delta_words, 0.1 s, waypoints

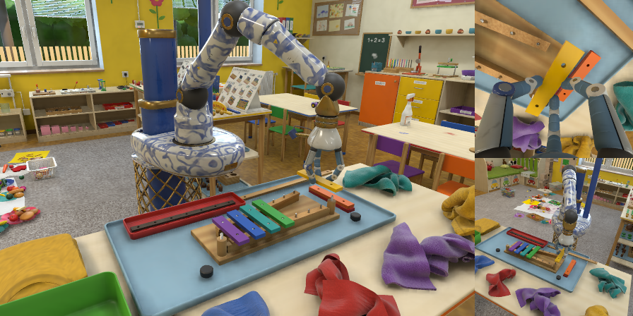R 239 367 861, -1 100 0, 83 1 55, 31, tips 0 -29 147, 17 11 146, -19 12 145. Base. Camera 466, 0 34 94, 100 -1 0

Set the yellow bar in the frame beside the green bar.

R left 91 down 7 near 75 tipaway 0 close 15t500506498i500495499m499497499 B501501500
